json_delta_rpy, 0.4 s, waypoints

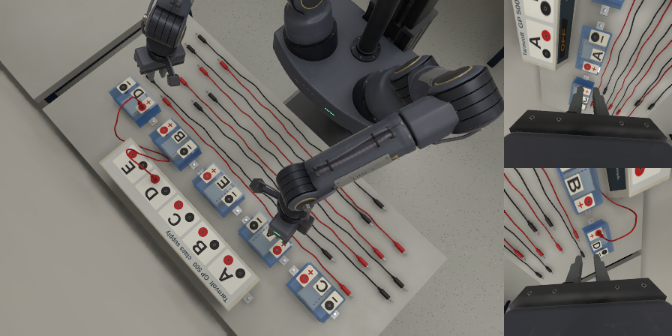R 502 -297 201, 19 -25 -95, 93 -26 25, 22. L 540 233 204, 16 17 -97, -97 -16 -19, 18. Base. Camera 690 268 1131, -20 -21 -96, -73 68 0

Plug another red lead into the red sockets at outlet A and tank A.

{"right": {"position": {"x": -6.3, "y": 25.4, "z": -46.4}, "rotation": {"roll": -21.6, "pitch": 11.3, "yaw": 6.2}}, "left": {"position": {"x": -38.4, "y": 133.2, "z": -46.8}, "rotation": {"roll": 25.5, "pitch": 4.4, "yaw": -2.4}}, "base": {"forward": 0.0, "left": 0.2, "turn_left": 0.0}}
